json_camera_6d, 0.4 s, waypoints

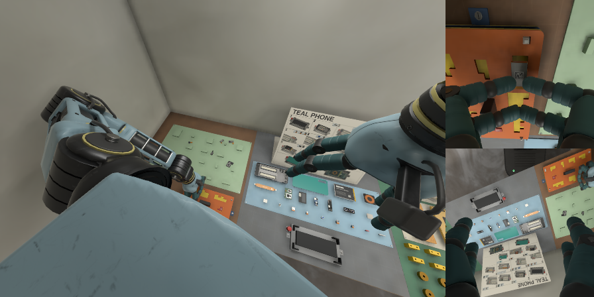R 181 59 237, 0 54 84, -80 -50 33, 112, tips 19 -66 131, 19 66 131, -19 66 131, -19 -66 131. L -114 197 692, 16 60 78, 29 -79 54, 5, tips 19 10 109, 19 -12 110, -19 -6 107, -19 6 107. Base. Camera 719, 0 -54 -84
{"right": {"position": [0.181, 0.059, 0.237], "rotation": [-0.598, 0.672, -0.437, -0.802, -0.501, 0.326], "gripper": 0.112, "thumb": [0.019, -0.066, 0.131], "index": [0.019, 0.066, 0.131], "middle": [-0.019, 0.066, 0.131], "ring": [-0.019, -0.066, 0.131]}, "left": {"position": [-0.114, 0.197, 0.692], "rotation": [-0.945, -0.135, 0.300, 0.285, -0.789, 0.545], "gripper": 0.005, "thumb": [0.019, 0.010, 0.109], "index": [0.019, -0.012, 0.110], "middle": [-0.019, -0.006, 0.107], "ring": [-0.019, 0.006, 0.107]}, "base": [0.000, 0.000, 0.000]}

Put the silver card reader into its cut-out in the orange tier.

{"right": {"position": [0.181, 0.059, 0.237], "rotation": [-0.598, 0.673, -0.436, -0.802, -0.502, 0.325], "gripper": 0.112, "thumb": [0.019, -0.066, 0.131], "index": [0.019, 0.066, 0.131], "middle": [-0.019, 0.066, 0.131], "ring": [-0.019, -0.066, 0.131]}, "left": {"position": [-0.114, 0.203, 0.703], "rotation": [-0.948, -0.145, 0.282, 0.284, -0.784, 0.553], "gripper": 0.001, "thumb": [0.019, 0.005, 0.106], "index": [0.019, -0.002, 0.102], "middle": [-0.019, -0.001, 0.105], "ring": [-0.019, 0.001, 0.105]}, "base": [0.000, 0.000, 0.000]}
